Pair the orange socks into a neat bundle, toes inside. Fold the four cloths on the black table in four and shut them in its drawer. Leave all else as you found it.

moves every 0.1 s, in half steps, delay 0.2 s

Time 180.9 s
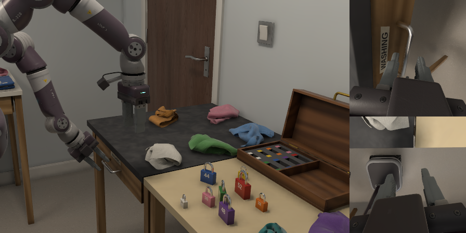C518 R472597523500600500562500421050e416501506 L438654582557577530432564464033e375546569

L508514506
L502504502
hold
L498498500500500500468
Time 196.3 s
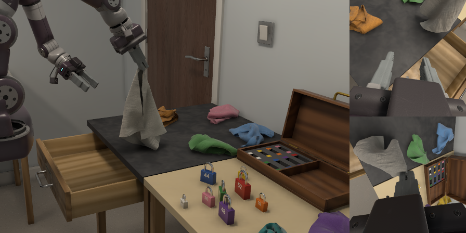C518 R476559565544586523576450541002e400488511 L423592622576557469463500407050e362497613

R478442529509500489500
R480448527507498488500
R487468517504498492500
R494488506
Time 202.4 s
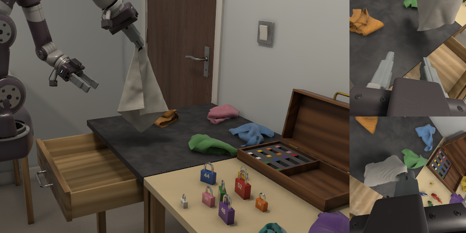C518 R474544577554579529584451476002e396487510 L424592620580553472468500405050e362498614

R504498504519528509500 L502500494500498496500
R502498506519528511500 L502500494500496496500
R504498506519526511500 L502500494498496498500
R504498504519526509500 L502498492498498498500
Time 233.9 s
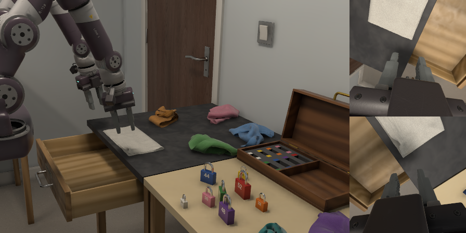C518 R463609554519598510598480509035e420496525 L429609616518598510426520436035e381495597

R541490519510530499500 L514504503494466502500
R539492516510528499503 L514506503494468500500
R539492516510528499500 L514508505494468500500
R539494516510530499500 L516510505494468502500
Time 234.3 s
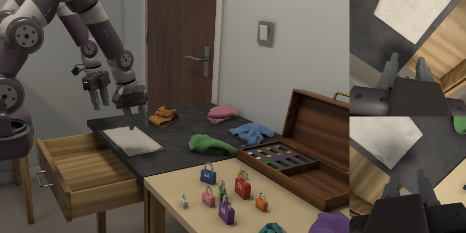C518 R473608558522597513597480486035e424498526 L433610618514599509444515419035e385498598

R539494516510528497500 L516510505494468502500
R537494516510528497500 L516512503494468502500
R535492514510528499500 L514512503494468500500
R535494514510530499500 L514512503494468500500
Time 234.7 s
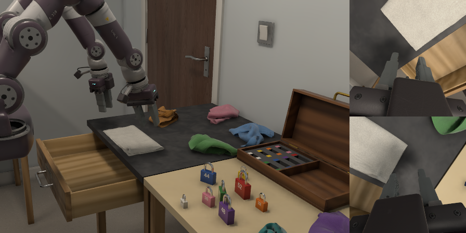C518 R484606562527595515590481461038e428501528 L437613619510599507469510406035e390502600

R533496514510530497500 L514514505494468502500
R531496512510528497503 L516516505494466502500
R531496512510528499500 L516514503494468500500
R531496512510528499500 L514516503494468500500
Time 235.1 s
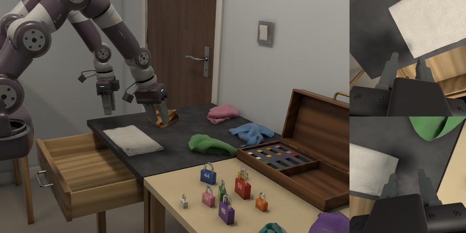C518 R491606565531594515580483443038e431503529 L440616620508600505490506401035e393505602

R531498512510524499500 L516518505496468502500
R531498512508518498500 L518522505496468504500
R531498512508516498500 L518526503496466504500
R529498512508516497500 L518530503498466504500
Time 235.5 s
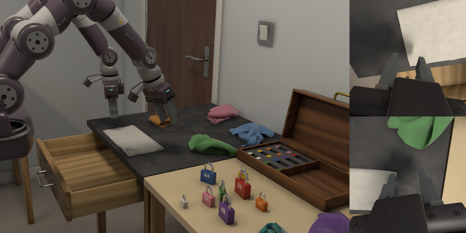C518 R499606568535593515565488425041e435507531 L444621621505600503518502402035e399511604

R523496509508516497500 L514528503498468504500
R520496507510514499500 L508526502496470504500
R514498505506510498500 L502522500498482502500
R510498505 L500518500500494500500
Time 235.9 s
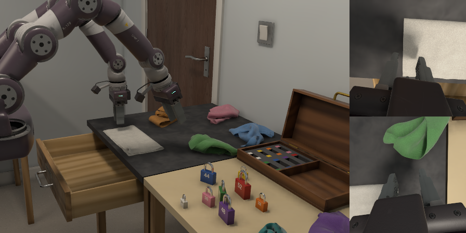C518 R505606570538591516557491418041e437509532 L448627621501600501540501408035e404516605

R506496504 L498516498
R504498504 L498514500
R504498502 L498512500
L498510500
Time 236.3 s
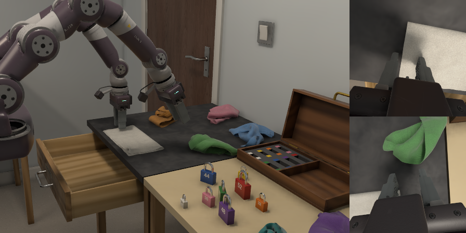C518 R508605572539591516553493415041e438511533 L448632621500600500547500412035e406520606

hold
R498500500
hold
hold
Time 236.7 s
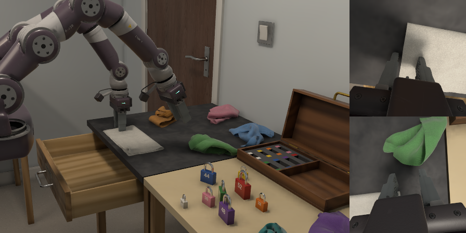C518 R508605572539591517553493415041e439511533 L448633622500600500547500412035e407521607

L498504496496500498496
L500504494492500496490
L500502494492500498500
L500502494496500498493
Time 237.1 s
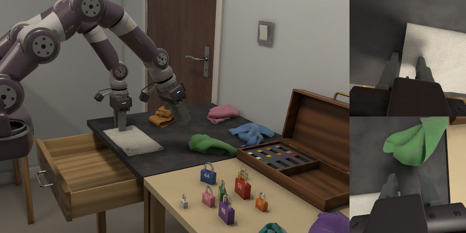C518 R508606572539591517553493416041e439512533 L449634621501600499547498412031e407521607

L502502492498500498500
L500502492498500500496
L500502492498500500500
L500502494496500498496
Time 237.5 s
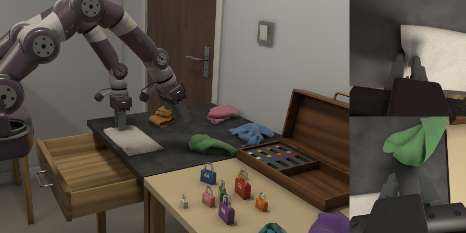C518 R508606572539591516553492416041e439512533 L449634620503600495547494412018e407521608

L500502494
L500502494498500498495
L500502492498500500495
L500502492
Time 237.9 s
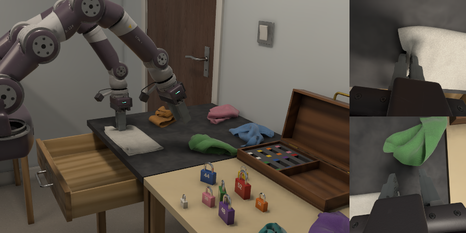C518 R508606572539591516553492416041e439512533 L450634619504600493547492412006e407521608

L500502494
hold
hold
L500482496
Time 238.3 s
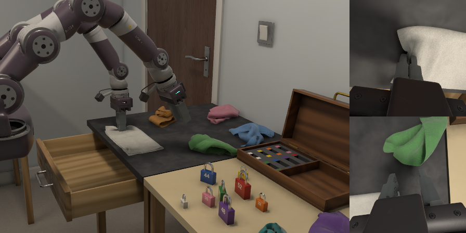C518 R508606572539591516553492416041e439512533 L450634618504600492547491412006e407521607

L502462492498502498500
L503450490498502498490
L503448488
L505444486
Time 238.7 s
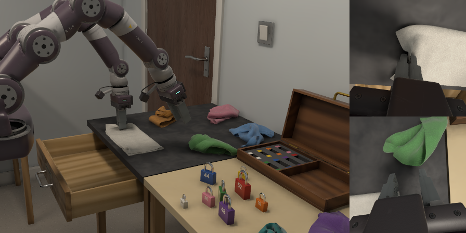C518 R509606572539591516553492416041e439512533 L451628617505600491547490412005e404517606

L505440484498500500500
L505434478496500496500
L508428472497500490500
L508424464497500488500
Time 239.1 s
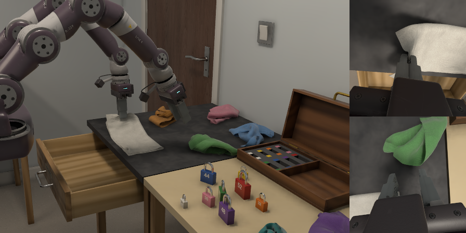C518 R509606572539591516553492416041e439512533 L452616614506599491547489412005e399510603

L508420460495500488500
L509420458495500488500
L507424458497502488500
L500426460497502490500
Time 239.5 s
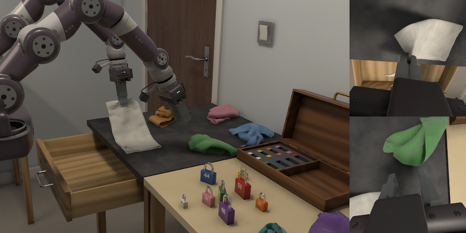C518 R508606572539591516553493416041e439512533 L455599606515598488545483413005e390501597

L492426461497500492500
L480430461498500492500
L469434458498502492500
L464448460498502492500
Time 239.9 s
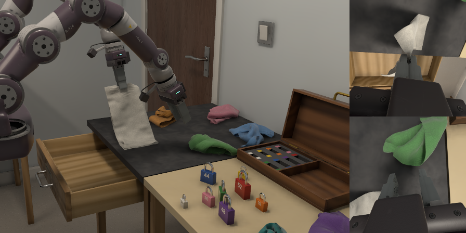C518 R509606572539591516553493416041e439512533 L454583598522596486543478413005e379493592

L461464457498500494500
L457484455500500500500
L451500455500500508500
L445510454497500512500
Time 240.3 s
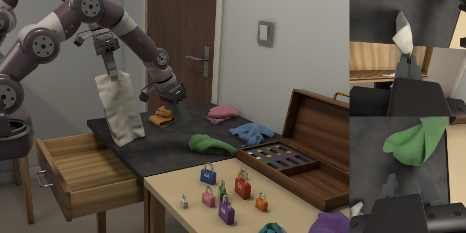C518 R508606572539591516553493416041e439512533 L448574590528595486542475413005e369489588

L443516454497500512500
L449520457497500512500
L456522459499500514500
L468526466505500514500
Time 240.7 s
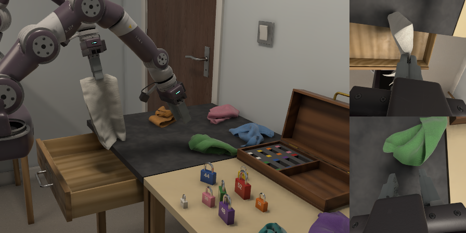C518 R509606572539591516553493416041e439512533 L436575580521597486544477413005e362487585

L476532472509500515500
L479540477511500513500
L481548477513500513500
L485554479513500513500
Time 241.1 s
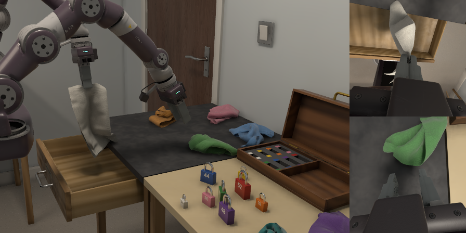C518 R509606572539591516553492416041e439512533 L428582572510599490546487412005e365488582

L491554483511498513500
L495534492505498508500
L496510498502500502500
hold
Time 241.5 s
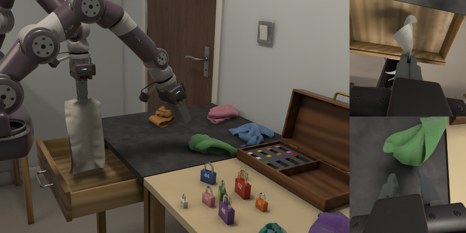C518 R509606572539591517553493416041e439512533 L426594568500600500547500412005e374491578

hold
hold
R498498500
hold
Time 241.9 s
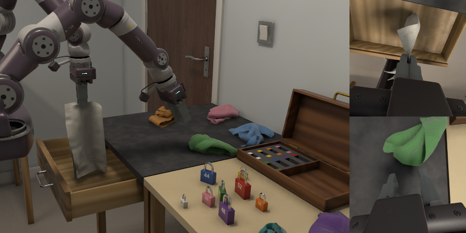C518 R508606572539591517553492416041e439512533 L426594568500600500547500412005e374491578

hold
hold
hold
hold
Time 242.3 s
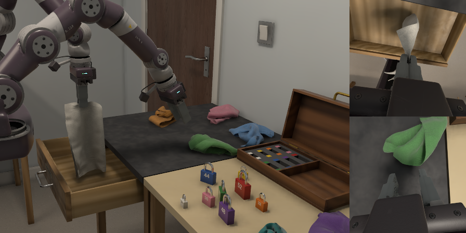C518 R508606572539591517553493416041e439512533 L426594568500600500547500412005e374491578

hold
hold
hold
hold
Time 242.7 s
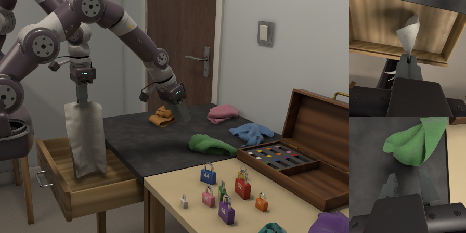C518 R508606572539591517553493416041e439512533 L426594568500600500547500412005e374491578

hold
hold
hold
hold
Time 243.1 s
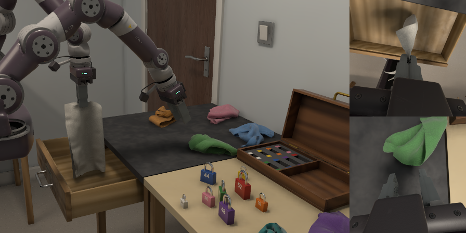C518 R508606572539591517553493416041e439512533 L426594568500600500547500412005e374491578

hold
hold
hold
hold
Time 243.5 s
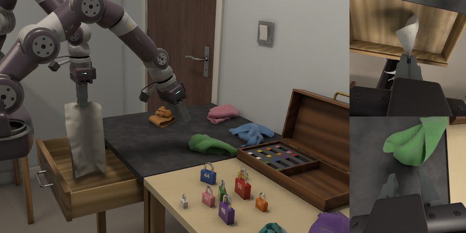C518 R508606572539591517553493416041e439512533 L426594568500600500547500412005e374491578

hold
hold
hold
hold
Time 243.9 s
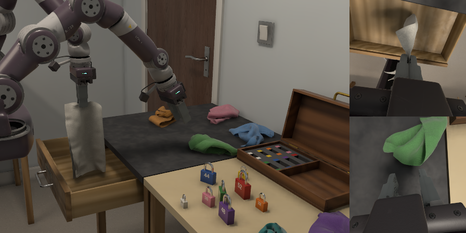C518 R508606572539591517553493416041e439512533 L426594568500600500547500412005e374491578

hold
hold
hold
hold
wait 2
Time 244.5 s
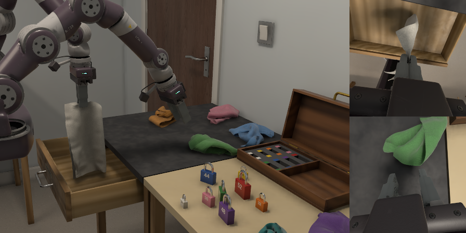C518 R508606572539591517553493416041e439512533 L426594568500600500547500412005e374491578

hold
L494512506
L489526513
L487534521
L484536527
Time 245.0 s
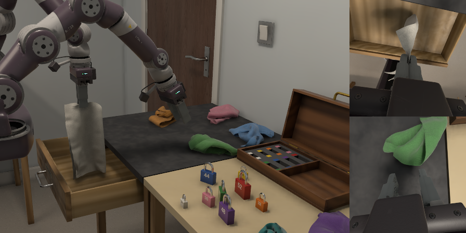C518 R508606572539591517553493416041e439512533 L426595568500600500547500412005e374491578

L480538531
L478540535
L473544546504500502500
L468546556508500504500
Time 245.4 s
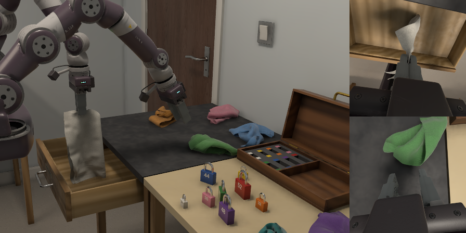C518 R508606572539591517553493416041e439512533 L423604574500600500547500412005e377493580

L464548564510500505500
L460548568510500505500
L460546570510500503500
L460542570510500503500
